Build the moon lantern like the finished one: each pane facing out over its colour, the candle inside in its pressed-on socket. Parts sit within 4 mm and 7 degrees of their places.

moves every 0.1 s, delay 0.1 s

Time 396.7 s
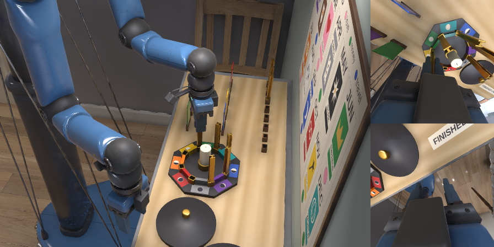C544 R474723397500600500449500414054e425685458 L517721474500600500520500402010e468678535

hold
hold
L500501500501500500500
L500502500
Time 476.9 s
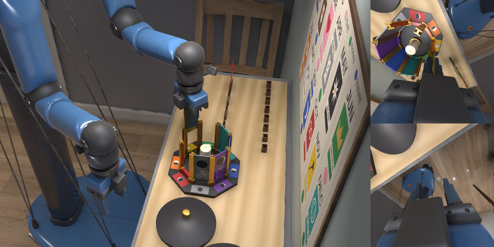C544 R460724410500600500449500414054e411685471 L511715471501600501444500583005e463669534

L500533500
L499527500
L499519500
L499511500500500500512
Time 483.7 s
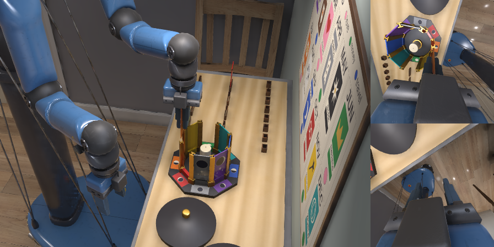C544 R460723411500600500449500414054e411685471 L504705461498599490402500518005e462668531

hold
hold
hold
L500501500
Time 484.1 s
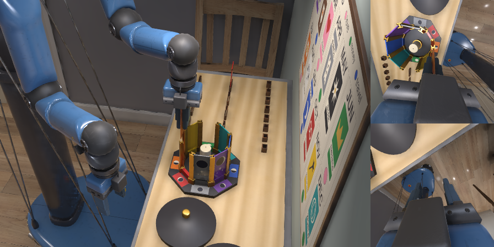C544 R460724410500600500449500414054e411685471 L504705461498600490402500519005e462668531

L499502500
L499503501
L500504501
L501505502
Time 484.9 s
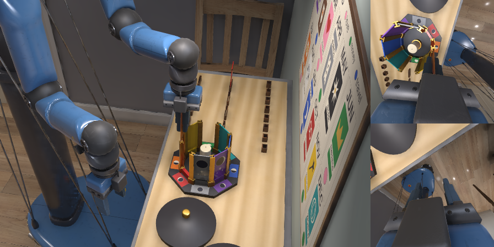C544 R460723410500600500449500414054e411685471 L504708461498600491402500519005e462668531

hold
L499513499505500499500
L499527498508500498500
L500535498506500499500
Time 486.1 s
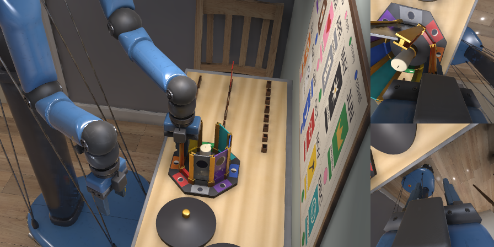C544 R460723410500600500449500414054e411685471 L504732460500600500402500519008e462666528

hold
hold
hold
hold
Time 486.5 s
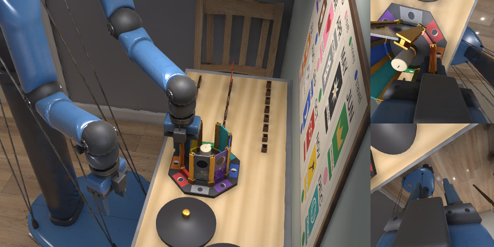C544 R460724410500600500449500414054e411685471 L504732460500600500402500519017e462666528

hold
L500479500
L500457500
L500445504
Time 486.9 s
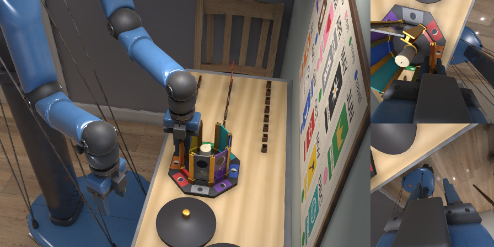C544 R460724410500600500449500414054e411685471 L504725460500600500402500519017e462666528

L501444513
L504462532498500499500
L506485552497500498500
L506502562497500498500
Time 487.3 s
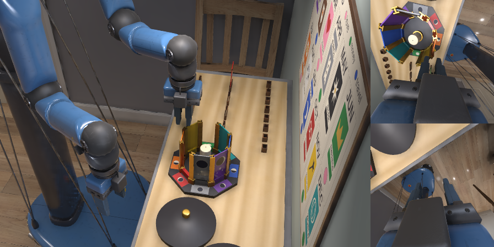C544 R460724410500600500449500414054e411685471 L505707470502600498402502519017e461669532

L507510563498500498500
L506517561500500499500
L505522555503500501500
L502524536504500503500
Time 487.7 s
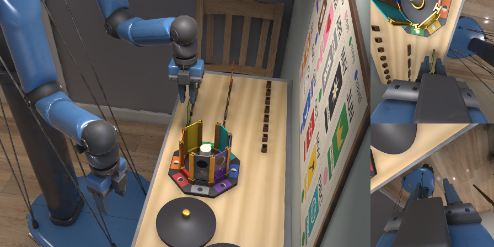C544 R460723411500600500449500414054e411685471 L509713499503600496402504519017e453680555

L501523518504500504500
L500515507503500502500
L500505502
hold
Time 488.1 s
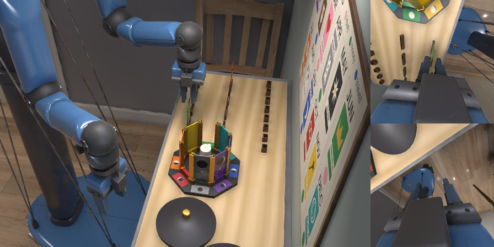C544 R460724410500600500449500414054e411685471 L509719504500600500402500519017e452681557

hold
L499519501
L500539500
L500544500
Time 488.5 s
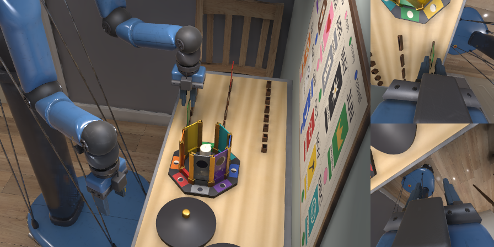C544 R460723410500600500449500414054e411685471 L509728504500600500402500519017e451681558

L500538500
L500525500
L500512500500500500482
L500504500
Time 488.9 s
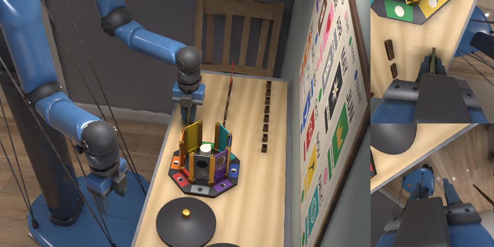C544 R460724410500600500449500414054e411685471 L509739504500600500402500519017e450682559

hold
hold
hold
hold
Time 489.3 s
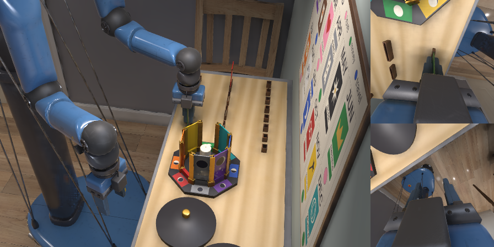C544 R460724410500600500449500414054e411685471 L509740504500600500402500519006e450682559

L500496500
L500479499
L501462497500504500500
L503458493500515499500
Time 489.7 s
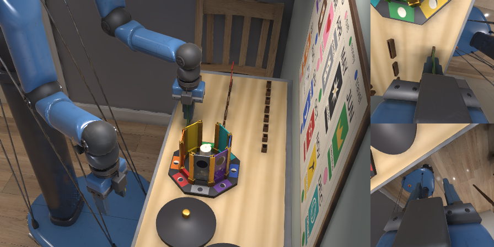C544 R460724410500600500449500414054e411685471 L509734504500600500402500520006e451682559

L505463489500527498500
L507470486501533498500
L508477485501535498500
L508481484501535498500
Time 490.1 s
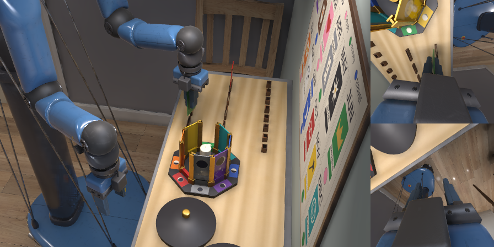C544 R460723410500600500449500414054e411685471 L511719499503600500418502558005e454680554

L508483482501535498500
L509484481501535498500
L510486480501535497500
L510488478501535497500
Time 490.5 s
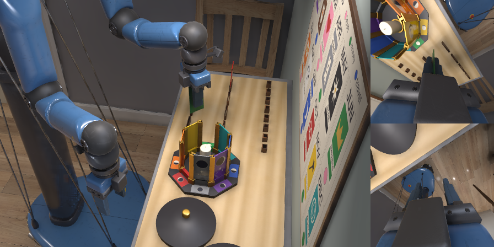C544 R460723410500600500449500414054e411685471 L515711491506600499459503591005e459677548

L510488477502535497500
L512486475502532497500
L513486473502527498500
L511492476501517499500
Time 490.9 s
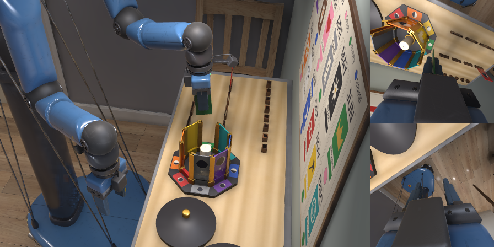C544 R460723410500600500449500414054e411685471 L520706480509600498508501600005e464672540

L508498482500507499500
L504500491
L501500497
hold
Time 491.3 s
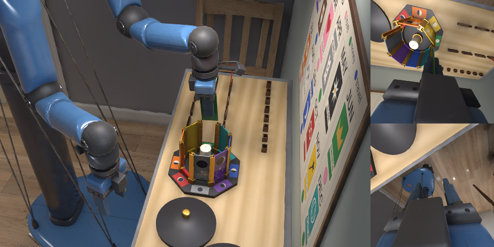C544 R460724410500600500449500414054e411685471 L523705473510599498519500598005e468667534

hold
hold
hold
L500501501
L500502502
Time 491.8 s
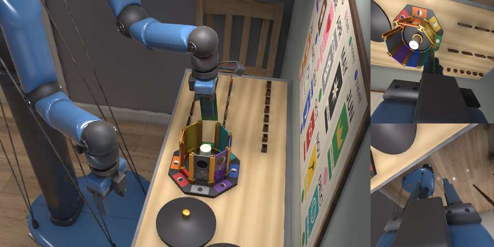C544 R460724410500600500449500414054e411685471 L523705473510599498519500598005e468667534

L499503502
L498504501
L498505500
L499505500
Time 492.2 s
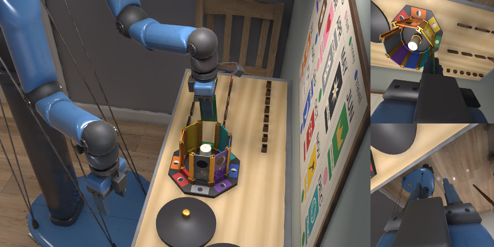C544 R460723410500600500449500414054e411685471 L523707474510599498519500598005e467668534

L500504500500500501500
L500504500501500502500
hold
hold
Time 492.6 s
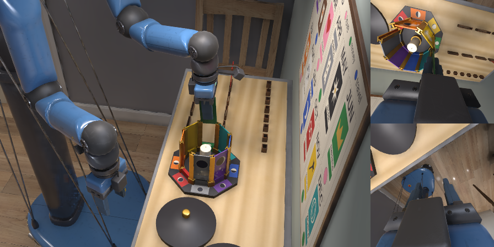C544 R460724410500600500449500414054e411685471 L523709474508600499519500598005e467668534

L500499500
hold
L500504500500500501500
L501516500501500506500
L502528500501500508500
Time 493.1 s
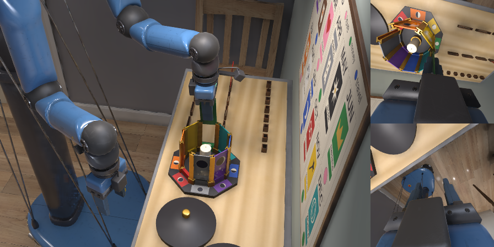C544 R460723410500600500449500414054e411685471 L523710474506600499519500598005e468667534

L502536500501500505500
L501537500
L500532500
L499525500
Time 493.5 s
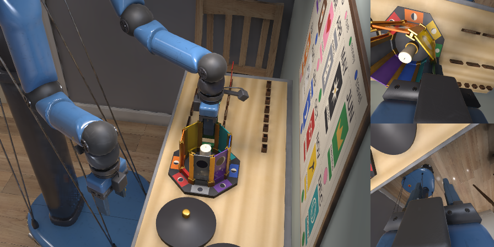C544 R460724410500600500449500414054e411685471 L523726474500600501519499598005e470665533

L499517500
L500509500499500500512
hold
hold
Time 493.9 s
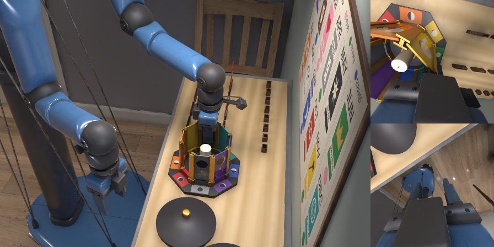C544 R460723410500600500449500414054e411685471 L523732474500600500519500598005e470665533

hold
hold
hold
hold
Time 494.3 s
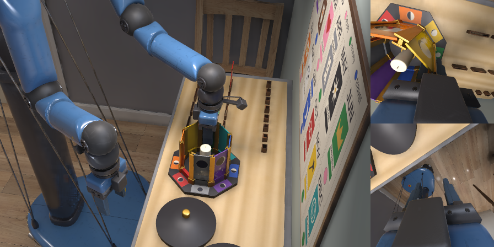C544 R460724410500600500449500414054e411685471 L523732474500600500519500598017e470665533

hold
hold
L500480500
L500460500
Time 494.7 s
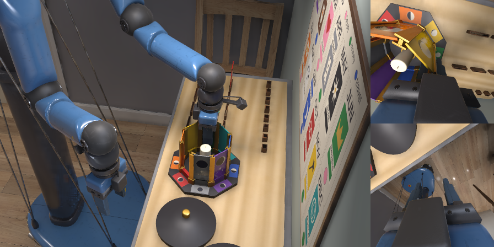C544 R460724410500600500449500414054e411685471 L523731474500600500519500598017e470665533

L500448501500499500500
L499445505500498500500
L499451517498492498500
L499463531496485496500
